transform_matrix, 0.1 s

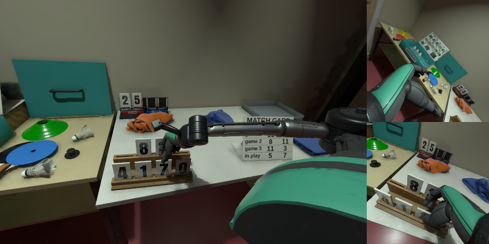R 447 -300 127, 16 30 -94, 85 -52 -2, 20, tips 15 30 125, 24 64 125, 7 64 126, -10 40 66, -21 39 59. L 454 356 319, 42 -88 -22, -89 -45 10, 96, tips 15 12 123, 21 -106 124, 4 -106 125, -13 -107 122, -28 -104 102. Base. Head -42 26. Camera 124 -62 519, 61 -61 -51, -67 -74 8
right matrix: 0.501 0.852 0.155 0.447 0.799 -0.523 0.296 -0.300 0.333 -0.024 -0.942 0.127; gripper: 0.020; thumb: 0.015 0.030 0.125; index: 0.024 0.064 0.125; middle: 0.007 0.064 0.126; ring: -0.010 0.040 0.066; little: -0.021 0.039 0.059
left matrix: 0.185 -0.889 0.418 0.454 -0.160 -0.447 -0.880 0.356 0.970 0.096 -0.225 0.319; gripper: 0.096; thumb: 0.015 0.012 0.123; index: 0.021 -0.106 0.124; middle: 0.004 -0.106 0.125; ring: -0.013 -0.107 0.122; little: -0.028 -0.104 0.102
base: 0.000 0.000 0.000
head: -0.740 0.448

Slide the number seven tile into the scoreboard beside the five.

right matrix: 0.502 0.851 0.157 0.447 0.798 -0.525 0.295 -0.300 0.334 -0.022 -0.942 0.105; gripper: 0.010; thumb: 0.015 0.036 0.125; index: 0.024 0.059 0.125; middle: 0.006 0.058 0.126
left matrix: 0.184 -0.889 0.418 0.454 -0.159 -0.447 -0.880 0.356 0.970 0.095 -0.224 0.319
